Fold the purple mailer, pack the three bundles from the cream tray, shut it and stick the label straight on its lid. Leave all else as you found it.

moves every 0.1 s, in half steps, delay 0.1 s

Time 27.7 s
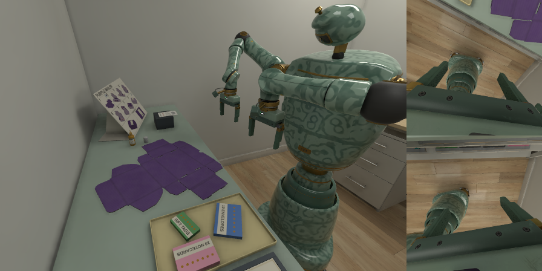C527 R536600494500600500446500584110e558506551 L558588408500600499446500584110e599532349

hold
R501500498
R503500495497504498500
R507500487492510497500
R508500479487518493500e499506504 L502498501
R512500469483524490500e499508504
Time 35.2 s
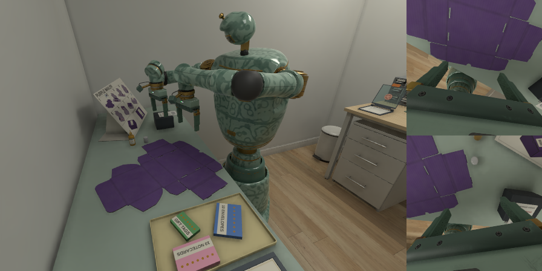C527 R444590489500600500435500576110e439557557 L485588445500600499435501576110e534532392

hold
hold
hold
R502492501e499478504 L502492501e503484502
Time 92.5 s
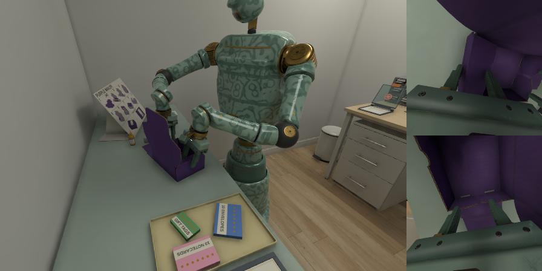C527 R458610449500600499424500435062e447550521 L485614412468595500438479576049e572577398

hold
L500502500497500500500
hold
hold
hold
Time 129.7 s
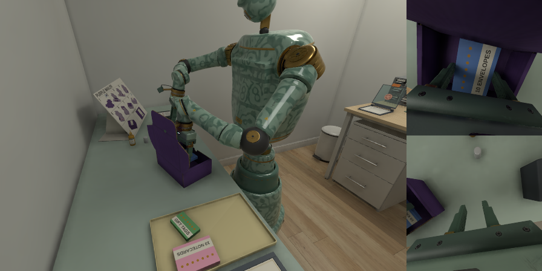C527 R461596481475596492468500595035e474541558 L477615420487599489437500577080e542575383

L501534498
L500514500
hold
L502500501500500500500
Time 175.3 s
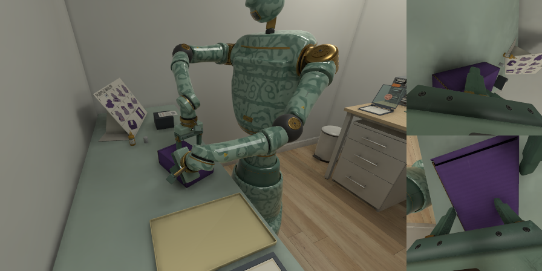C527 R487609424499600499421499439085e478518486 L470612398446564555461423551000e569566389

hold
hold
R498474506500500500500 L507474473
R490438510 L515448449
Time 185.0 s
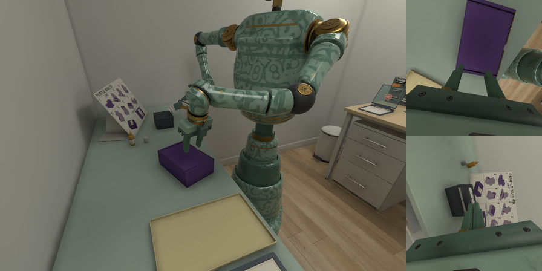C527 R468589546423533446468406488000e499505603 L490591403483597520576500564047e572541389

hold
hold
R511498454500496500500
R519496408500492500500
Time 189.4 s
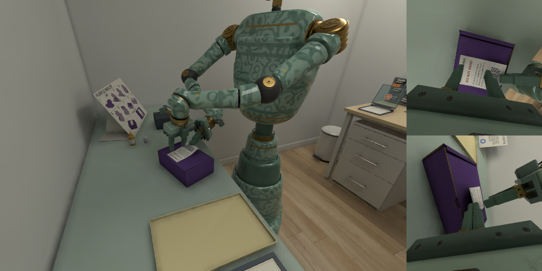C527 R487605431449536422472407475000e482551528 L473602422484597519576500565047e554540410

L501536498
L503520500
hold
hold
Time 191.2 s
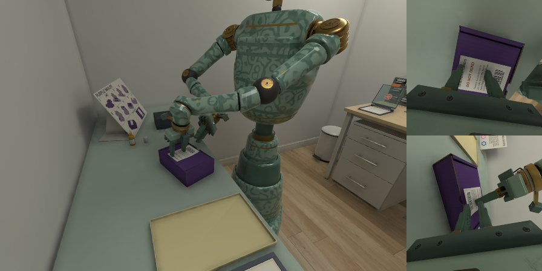C527 R492599437451541423468409472033e480549533 L473607422482597518576502565047e555542412

R446462552512490477500e454412571 L523500519
R436470558509490477500e466410579 L515516513
R432474557508490479500e477412580 L505526503
R432474557508488479500e487414577 L502520501
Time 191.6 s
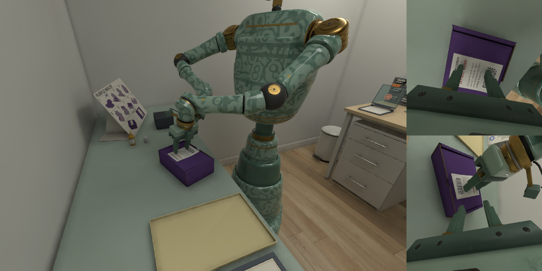C527 R481590447465557426454421461040e470530547 L477607425480597517575504566047e559545408

R437474553507490480500e495422563 L502506501
R459482532504494488500 L505490503
L508476506
R499498502501500498500 L515480510
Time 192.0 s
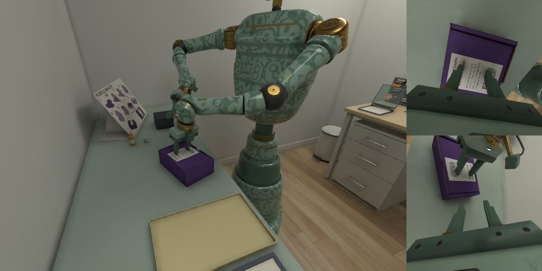C527 R469585458478564426447429454040e469515560 L477608425480597517575504566047e560546408

L523496516
L515516513
L505528506
L502520501
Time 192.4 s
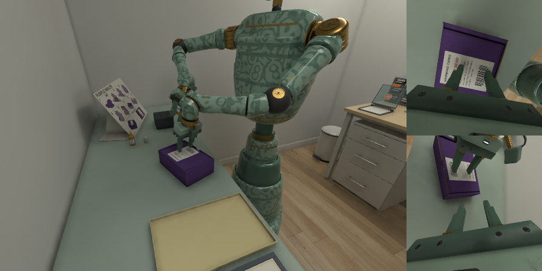C527 R469584458479564426447429454040e469514560 L480607428480597517575504566047e562548406

L503500500
L507462493502502497500
L518420481506502495500
L544420460
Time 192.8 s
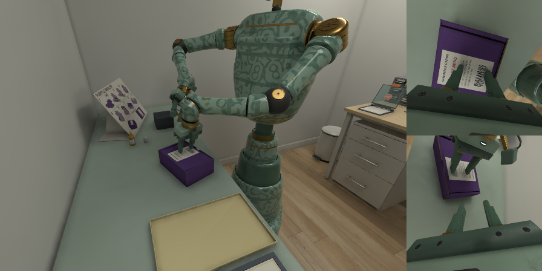C527 R469585458479564426446429454040e469514560 L481605427481597518575503566047e563548405

L568442440
L577454430
L578458428
L580460429
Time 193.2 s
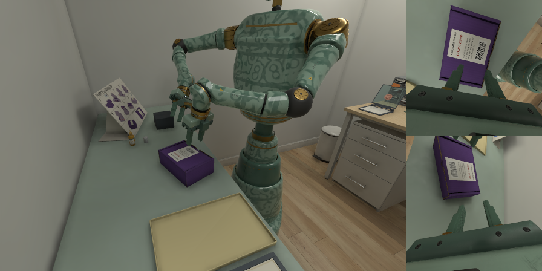C527 R469584458479564426447429454040e469514560 L494591416482596519576501565047e575545390

L574462435
L546476459
hold
L501498498
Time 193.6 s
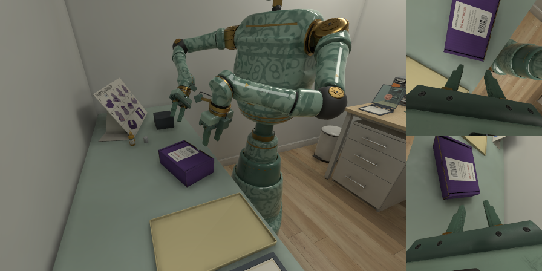C527 R469584458479564426447429454040e469514560 L508584403482596519576501565047e588542379

hold
hold
L503500500
hold
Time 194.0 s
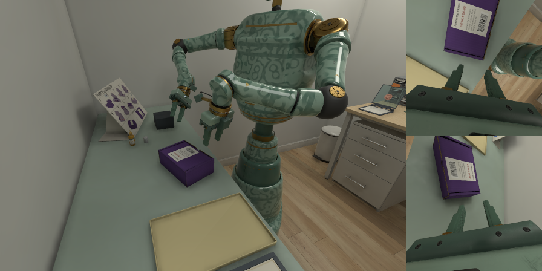C527 R469584458479564426446429454040e469514560 L508584402483597520576500565047e588541379

hold
hold
hold
hold
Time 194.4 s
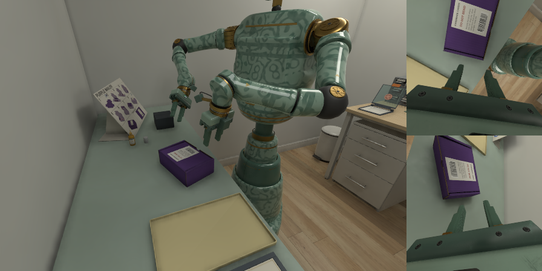C527 R469584458479564426446429454040e469514560 L508584402483597520576500565047e589541379

hold
hold
hold
hold
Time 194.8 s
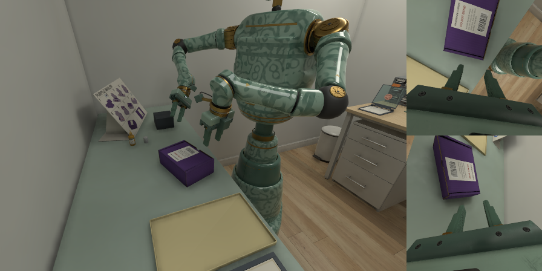C527 R469584458479564426446429454040e469514560 L508584402483597520576500565047e589541379

done
